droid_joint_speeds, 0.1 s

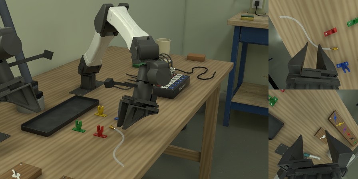R joints -7 -46 132 70 84 120, 251 -269 153, 41 5 -91, 75 -59 30, 75. L joints 34 41 73 55 69 89, 403 -54 48, -5 -39 -92, -80 56 -20, 34. Camera 871 -985 536, -40 85 -34, 90 43 3

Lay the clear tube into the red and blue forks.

[0.00, 0.00, 0.00, 0.00, 0.00, 0.00, 0.00, 0.00, 0.30, -0.30, 0.11, -0.21, 0.90, 0.55]
